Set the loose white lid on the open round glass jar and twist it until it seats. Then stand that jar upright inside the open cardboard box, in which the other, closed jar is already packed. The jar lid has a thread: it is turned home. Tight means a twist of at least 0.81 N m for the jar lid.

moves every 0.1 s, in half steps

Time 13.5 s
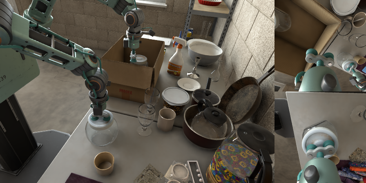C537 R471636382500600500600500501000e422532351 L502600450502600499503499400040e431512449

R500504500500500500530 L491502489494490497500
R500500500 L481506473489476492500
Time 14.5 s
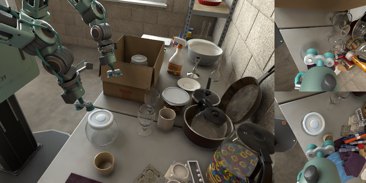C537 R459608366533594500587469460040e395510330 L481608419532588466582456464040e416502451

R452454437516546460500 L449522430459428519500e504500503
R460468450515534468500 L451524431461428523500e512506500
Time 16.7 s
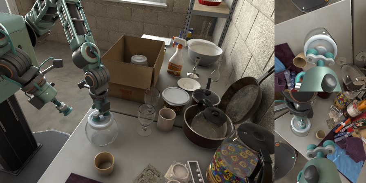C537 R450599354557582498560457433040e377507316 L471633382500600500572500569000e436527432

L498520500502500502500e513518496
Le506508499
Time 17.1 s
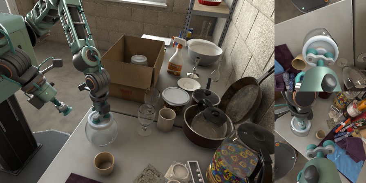C537 R450599354557582498560457432040e377507316 L471635382500600500572500569000e438530431

hold
R499498508502500498500 L500482500
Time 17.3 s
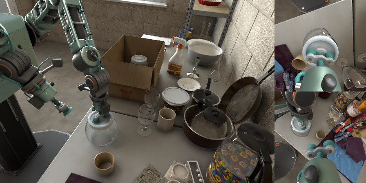C537 R450599354558582498560457432040e377507316 L471635382500600500572500569000e438530431

R500496516505500497500 L502460500
R498492532509500493500 L502422500500504500500
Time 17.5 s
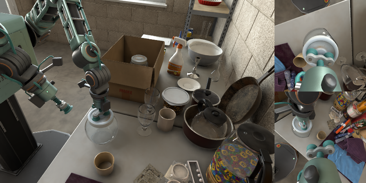C537 R450599356559581500559457431040e377507316 L472629382499600500573501569000e437528432

R495490548513500492500 L500388502500508498500
R495486564518500488500 L501374506500512498500
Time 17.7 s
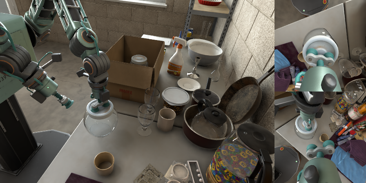C537 R450598360561579504558459430040e377506318 L472619382500600500574500567000e432521435

R497484578522500485500 L503378508500518500500
R501482593527500481500 L508380515500526500500
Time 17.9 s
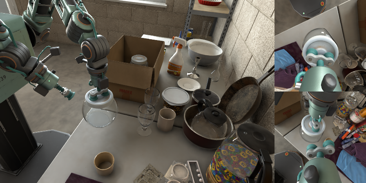C537 R450595372567574512555463425040e378505321 L472603383500600500580500560000e428515438

R504482600531500482500 L513382526498534500500
R508480602531498482500 L518390543498540500500
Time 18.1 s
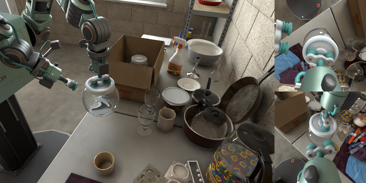C537 R450594380570569518553467422040e381504326 L473593386500600500586500551000e423510442

R510480600531498480500 L523398556500544500500
R513482599531498480500e543500556 L529410569500546500500
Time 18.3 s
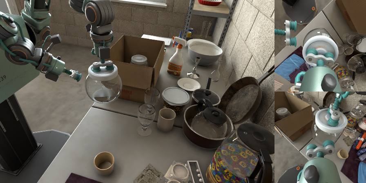C537 R451591394576559528550474418040e385503332 L476579394499600500595501531000e419506446

R517482599531498480500e546504563 L533424581500546498500
R523482598529498480500e545508571 L538440592500544498500
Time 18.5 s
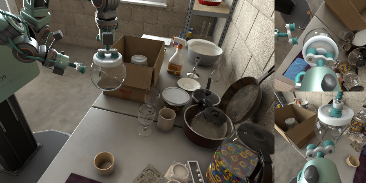C537 R453589402579552533549479416040e390503339 L479573401500600500598500518000e416502451

R527484599529498480500 L541452600500542500500
R533484597529496480500e554526564 L542464605500538500500
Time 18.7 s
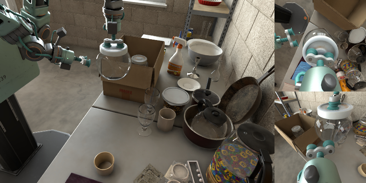C537 R456588413582542538548484414040e394505348 L483568412500600500600500502000e415500455

R540486594529496480500e576552537 L544474607500534500500
R547486587527498479500e581566525 L544482607500532500500
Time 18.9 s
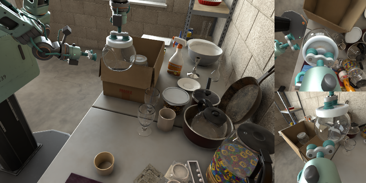C537 R461586427585528545548492413040e402510353 L489565427500600500599500485000e415499459

R555488584525496477500e587580514 L546488607500530500500
R562490581523496477500e589596496 L546494609500528498500
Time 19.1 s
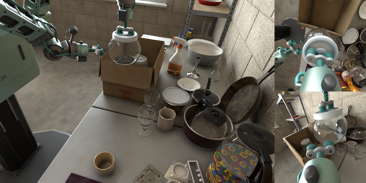C537 R466584434586520547549495413040e411518355 L492564436499600500597500476000e416499463

R567494572521498481500e577598495 L544498607500526498500
R563496553516498484500e550574501 L536500588502522500500
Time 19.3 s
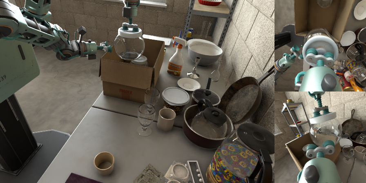C537 R475584444587508549549499413040e420529355 L498564451500600500593500464000e418499466

R551496537512498486500e526540518 L527500568502516500500
R535496521508498489500 L516498545500510500500
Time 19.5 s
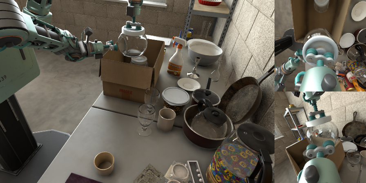C537 R481584447587502549549501413040e424534357 L501565458500600500591500459000e420500468

R519498511 L507498525500506500500
R508498503501500496500 L502498512
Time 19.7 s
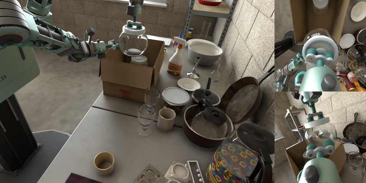C537 R482583448587500549549501413040e424534359 L502565460499600500590500457000e421501469

R504498501500500498500
L500496498
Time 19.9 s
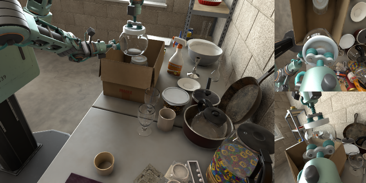C537 R482583448587499549549501413040e424534360 L502565460500600500590500457000e421501469

hold
R498500500
hold
R500500500500500500460
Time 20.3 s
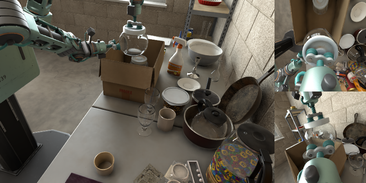C537 R482583449587499549549500413040e424534360 L502565460500600500590500457000e421501469

R504500503 L500496500500504500500
R509502505 L500496500500506500500
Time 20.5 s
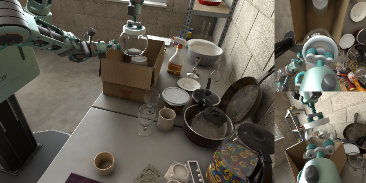C537 R483583449587499549549500413040e424535360 L502565460500600500590500457000e421501469

R517502510 L498498500500506500500
R520502513e509518505 L498498500500506500500
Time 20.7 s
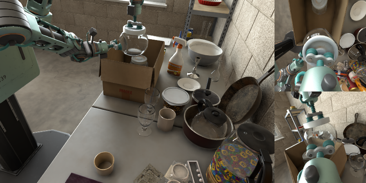C537 R485584450587499549549500413000e424535361 L502565460499600500589500454000e421501468

R522502515e512524502
R522500513e512522504
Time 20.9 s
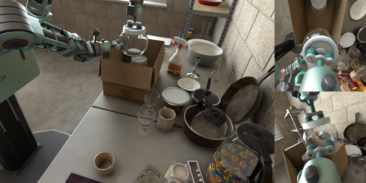C537 R487584451587500549549500413000e426538361 L502565460499600500588500453000e421501468

R515500510
R507500505
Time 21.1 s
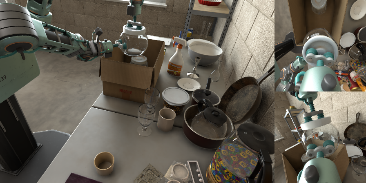C537 R489584452587500549549500413000e427540362 L502565460499600500588501453000e421501468

R502498502
R502498502
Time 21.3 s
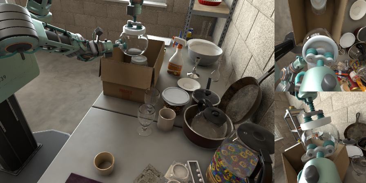C537 R490584453587499549549501413000e427540362 L502565460500600500588500453000e421501468

hold
hold
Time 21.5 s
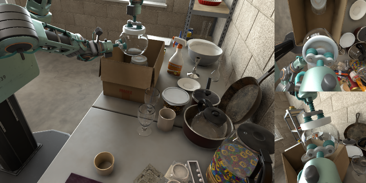C537 R490584453587499549549501413000e427540362 L502565460500600501588500453000e421501468

L500498502500508500500
L500498502498516500500
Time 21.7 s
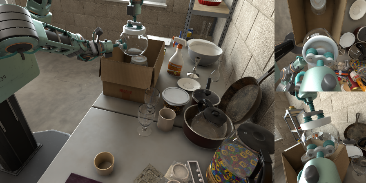C537 R490584453587499549549501413000e427540362 L502565460500600501587500451000e421501468

L500498500498520500500
L500498500500522502500
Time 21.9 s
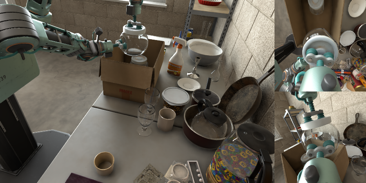C537 R490584453588499548548500412000e427540362 L502565460500600500584500445000e421501468

L500498500500524502500
L500498500500524500500
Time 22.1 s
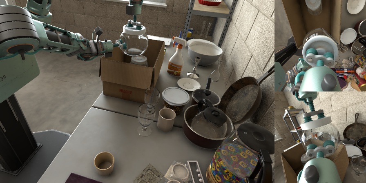C537 R490584453588499548548500412000e427541362 L502565460500600500579500439000e421501468

L498498502500524500500
L498498502500522500500
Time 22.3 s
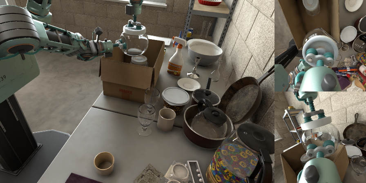C537 R490584453588499547547500412000e427541362 L502565460500600500575500434000e421501467

L498498502500518502500
L500498502500516502500
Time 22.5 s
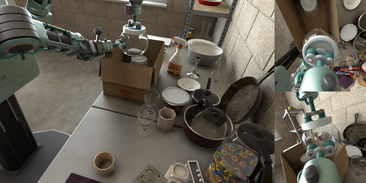C537 R489584453588499547547500412000e427541362 L502565460500600500572500430000e421501467

L499498504500514502500
L499498504500514502500
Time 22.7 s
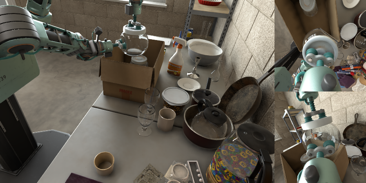C537 R490584453588499547547500412000e427541362 L502565460500600500570500429000e422501467

L497498504500514500500
L497498504500512500500
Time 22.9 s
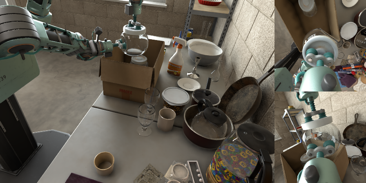C537 R490584453588499547547499412000e427541362 L502565460501600500568499427000e422501467

hold
hold
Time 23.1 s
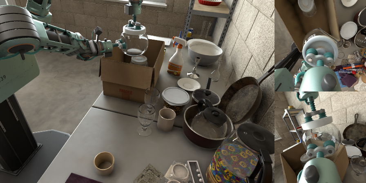C537 R489584453588499547547499412000e427541363 L502565460501600500567499426000e421501467

R504500499502494502530
L499498504502508502500
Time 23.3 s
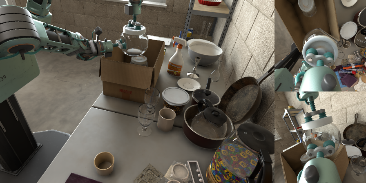C537 R489584453588499547547499412000e427541362 L502565460501600500567499426000e421501467

hold
hold
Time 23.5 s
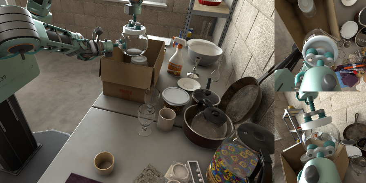C537 R490584453588500548548500412040e427541362 L502565460500600500565500424000e422501466

R496500497 L498496500500502500500
R484498488499498504500
